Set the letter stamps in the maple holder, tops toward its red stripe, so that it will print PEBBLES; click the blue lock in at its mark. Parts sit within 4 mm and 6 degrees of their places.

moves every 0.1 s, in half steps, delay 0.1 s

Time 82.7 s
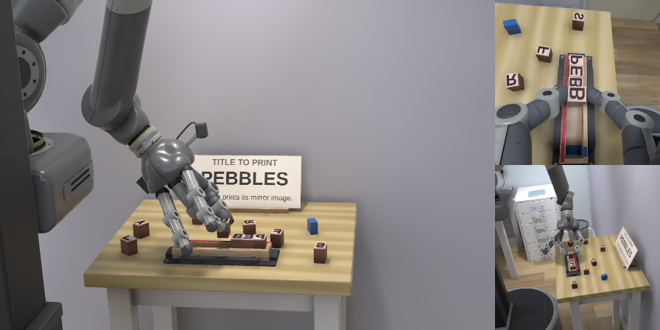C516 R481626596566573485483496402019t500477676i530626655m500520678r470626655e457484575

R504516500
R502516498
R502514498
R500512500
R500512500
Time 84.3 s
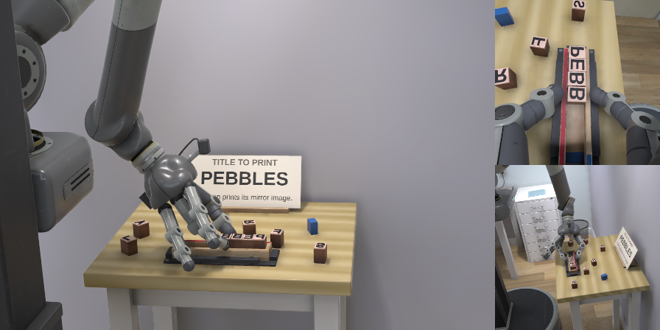C516 R482633596566573485482496402037t500467676i530626655m500528678r470626655e459490579

Rt500507500
hold
hold
Rt500502500
hold
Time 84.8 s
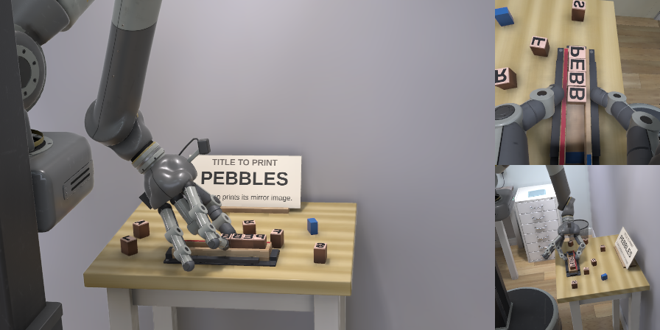C516 R482633596566573485482496402033t500471676i530626655m500527678r470626655e459490579

hold
R500492500
R500484500
R498476500500498500500
R494470500500496500500
R480470501500490504500
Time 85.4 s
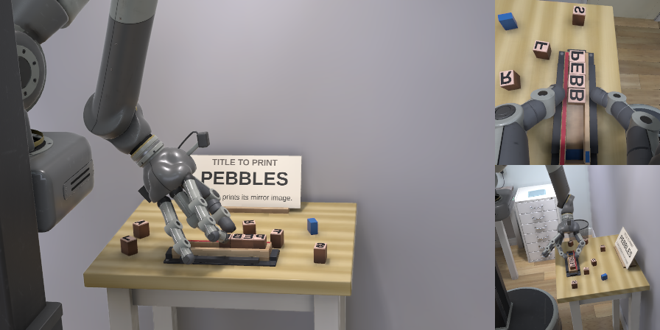C516 R482629596567573486483496401032t500471676i530626655m500527678r470626655e458487577

R464476504501480510500e498468472
R443486509501468516500e502470470
R425494511499456520500e502472472
R413498513497448524500e502474472
R405500514494446526500e506476470
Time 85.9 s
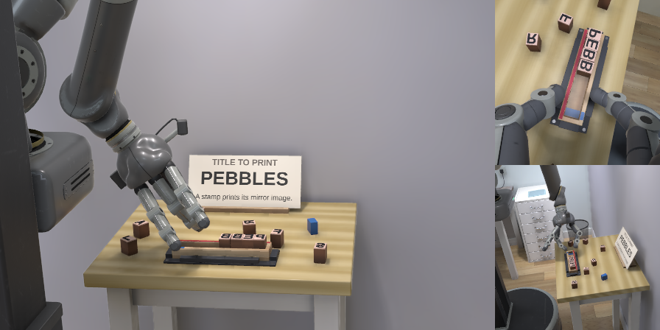C516 R467625598558582504513495401032t500471676i530626655m500527678r470626655e457479571

R407502516490446525500e510484475
R409506516489446523500e511492481
R421508515491452519500e511500489
R437510512491462515500e512504497
R459510510493476512500
